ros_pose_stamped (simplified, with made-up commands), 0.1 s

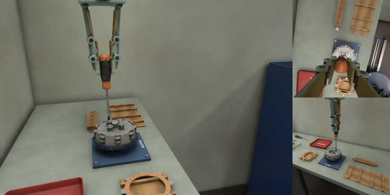R 825 -19 269, 1 0 -100, -74 -68 0, 31. Base. Camera 429 524 395, 42 -85 -32, -90 -44 0
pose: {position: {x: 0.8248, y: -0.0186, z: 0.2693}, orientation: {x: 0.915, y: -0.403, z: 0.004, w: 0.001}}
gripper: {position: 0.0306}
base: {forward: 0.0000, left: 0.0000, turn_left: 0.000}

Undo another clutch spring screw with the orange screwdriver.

pose: {position: {x: 0.8249, y: -0.0175, z: 0.2673}, orientation: {x: 0.973, y: -0.231, z: 0.001, w: -0.003}}
gripper: {position: 0.0214}
